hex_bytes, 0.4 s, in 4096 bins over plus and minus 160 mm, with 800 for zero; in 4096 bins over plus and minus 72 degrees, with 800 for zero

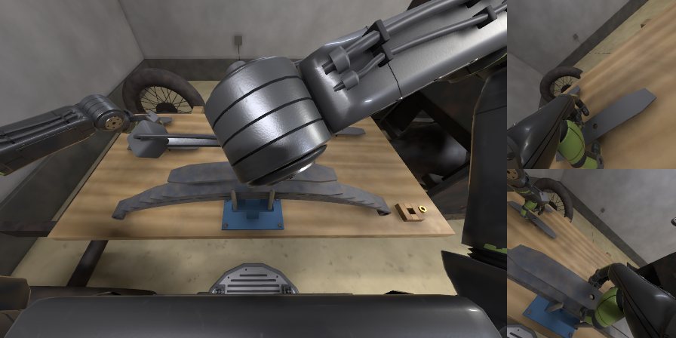R -3 266 202, 2 100 2, -1 -2 100, 33, tips 16 21 124, 24 70 126, 7 69 125, -11 43 56, -22 42 51. L -341 430 454, 0 100 0, 1 0 -100, 34, tips 15 -13 110, 15 -80 110, 6 -44 74, -10 -40 66, -22 -39 60. Base. Head 0 52. Camera 467, 0 79 61, 100 0 0

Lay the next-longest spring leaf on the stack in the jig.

801803875800800800CEA8008008008008008007F77F47F8800800800800800800800800800800800800A5C800800800800800800800800800800800800800800800800800800800800
